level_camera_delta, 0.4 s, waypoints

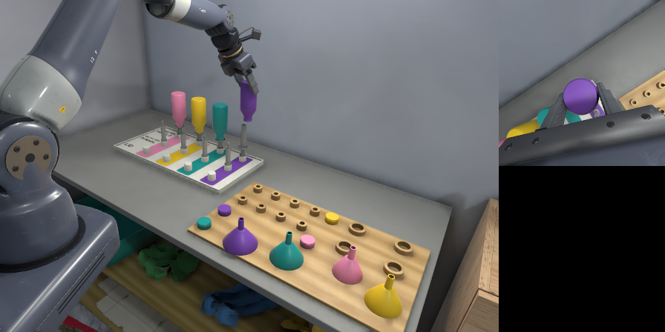R 11 290 1048, 40 86 30, 61 -1 -79, 51. Base. Camera 1326, 2 47 88, 100 -4 0

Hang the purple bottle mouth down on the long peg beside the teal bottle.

R490509518501496500498 B500500500
